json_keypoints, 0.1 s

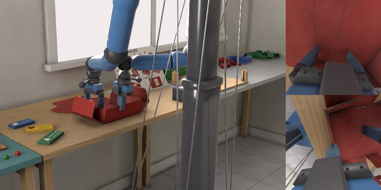R 329 34 66, 13 0 -99, 99 1 13, 2. L 504 61 37, 2 1 -100, -100 0 -2, 94. Base. Camera -1091 1334 675, 67 -69 -27, -71 -70 1
{"right": {"points": [313.1, 33.6, 184.8, 317.8, 33.5, 64.4, 340.1, 33.8, 67.4]}, "left": {"points": [502.1, 60.3, 157.1, 447.1, 60.7, 36.2, 560.9, 61.3, 38.0]}, "base": [0.0, 0.0, 0.000]}

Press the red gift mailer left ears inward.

{"right": {"points": [327.4, 32.8, 179.0, 323.6, 32.5, 58.7, 344.2, 32.7, 59.8]}, "left": {"points": [511.4, 87.4, 160.5, 464.1, 87.7, 36.4, 577.6, 88.3, 45.3]}, "base": [-0.1, 0.2, 0.000]}
